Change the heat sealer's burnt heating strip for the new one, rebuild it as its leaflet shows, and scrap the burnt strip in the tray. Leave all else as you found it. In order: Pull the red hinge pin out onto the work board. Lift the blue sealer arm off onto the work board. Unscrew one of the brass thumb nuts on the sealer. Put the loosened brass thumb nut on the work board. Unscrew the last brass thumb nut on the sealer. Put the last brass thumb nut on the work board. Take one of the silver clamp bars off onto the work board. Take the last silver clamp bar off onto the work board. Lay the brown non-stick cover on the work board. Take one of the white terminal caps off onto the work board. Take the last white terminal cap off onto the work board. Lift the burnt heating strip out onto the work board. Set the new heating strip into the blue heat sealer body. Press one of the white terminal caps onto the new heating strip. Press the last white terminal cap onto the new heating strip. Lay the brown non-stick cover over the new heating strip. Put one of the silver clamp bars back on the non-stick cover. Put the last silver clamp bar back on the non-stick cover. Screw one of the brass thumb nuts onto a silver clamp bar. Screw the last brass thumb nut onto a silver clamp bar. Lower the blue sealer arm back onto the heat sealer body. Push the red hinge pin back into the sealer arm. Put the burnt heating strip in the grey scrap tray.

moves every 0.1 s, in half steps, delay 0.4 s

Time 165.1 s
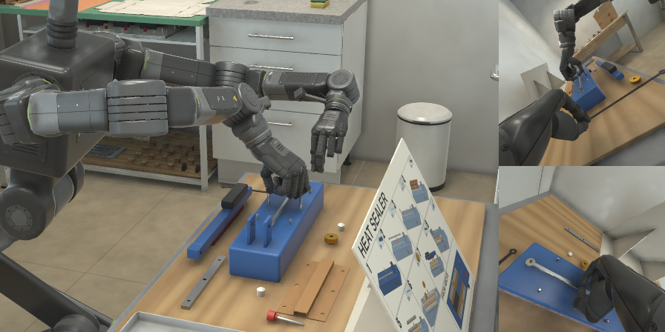C523 R517667603497600504591504460000t518538603i519553604m506543570r490540563l479540557e452599547 L538672656487593464531538587000t514459624i524452625m506448624r490458560l478459554e486640725

R497454499499500498500r500500502e494478501
Re495486503
hold
hold
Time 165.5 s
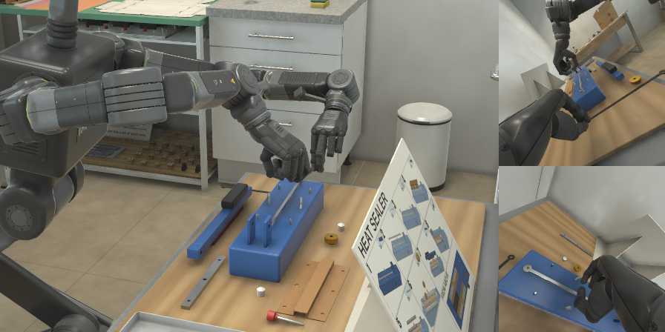C523 R516657604499600500592501460001t518535606i518559607m506543573r491540564l479539559e451594548 L538671656487593464531538587000t514459624i524452625m506448624r490458560l478459554e486640725

hold
hold
hold
Rt500499501i500501502
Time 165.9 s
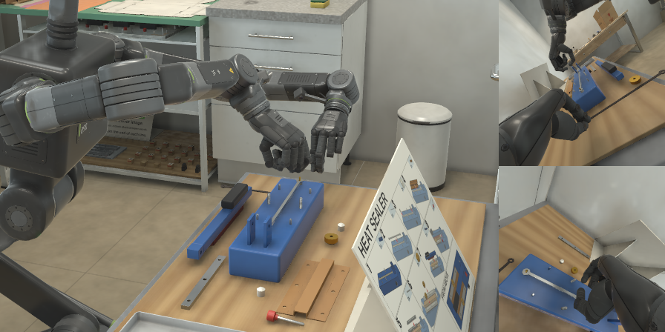C523 R516653603500600500592500460003t517534607i518560608m506543574r491540566l479539560e450591548 L538672656487593465531538587000t514458624i524452625m506447624r490458560l478459554e486640725

Rt501493508i498510511m499501511
Rt501477517i499525518m499510532
Rt501465517i502538514m499537547
Rt500466509i506533505m500558539
Rt497477500i503518498m501553518
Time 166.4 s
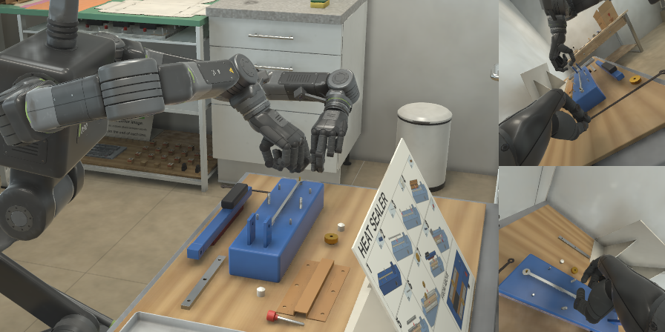C523 R516653603500600500592500460004t517533607i518561609m506543575r491540566l479539560e450591548 L538671656487593464531538587000t514458624i524452625m506447624r490458560l478459554e486640725

Rt497487497i504507498
Ri503503499m501511499
Li500499500
hold
